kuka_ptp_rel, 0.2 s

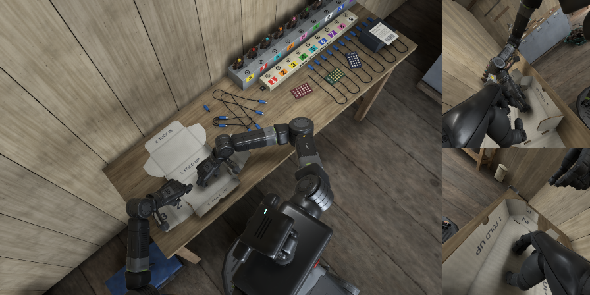R joints 46 49 -57 107 77 -59 -28, 420 -139 17, 1 0 -100, 30 95 0, 44, tips 15 18 124, 24 76 125, 6 77 125, -10 40 66, -21 39 59. L joints 67 29 -60 94 103 -73 -47, 426 0 156, -4 -19 -98, 21 96 -20, 16, tips 17 -25 106, 17 -69 107, 6 -44 74, -10 -40 66, -22 -40 59. Torso joints 284. Base. Camera 6 135 1484, 29 -26 -92, -81 -59 -9

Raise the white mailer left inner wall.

R: GRIP(45.7)
R: SET_thumb({thumb_x -0.1, thumb_y -1.0, thumb_z 0.9})
L: PTP_REL {A1 -1.91, A2 1.68, A3 0.83, A4 -3.74, A5 1.17, A6 -1.30, A7 -6.15}
L: GRIP(15.9)
